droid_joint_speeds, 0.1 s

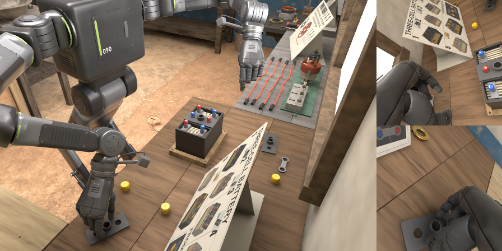R joints 87 60 -124 118 -138 87 -40, 371 -367 26, -1 -1 -100, 39 -92 0, 22, tips 15 21 124, 16 72 125, 6 44 75, -10 41 66, -22 39 59. L joints 97 57 -93 105 103 -55 -15, 464 173 237, 0 0 -100, -49 87 0, 20, tips 15 -22 124, 15 -71 126, 7 -43 74, -10 -40 66, -22 -39 59. Torso joints 343. Base. Camera 780 -587 671, -46 65 -61, 81 58 2

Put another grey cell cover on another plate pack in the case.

[0.00, 0.00, 0.00, 0.00, 0.00, 0.00, 0.00, 0.84, 0.000, 0.000, 0.000, 0.000, 0.000, 0.000, 0.000, 0.000, 0.000, 0.000, 0.000, 0.000, 0.000, 0.000, 0.000, 0.00, 0.00, 0.00, 0.00, 0.00, 0.00, 0.00, 0.79, 0.000, 0.000, 0.000, 0.000, 0.000, 0.000, 0.000, 0.000, 0.000, 0.000, 0.000, 0.000, 0.000, 0.000, 0.000, 0.000, 0.000, 0.000, 0.00]
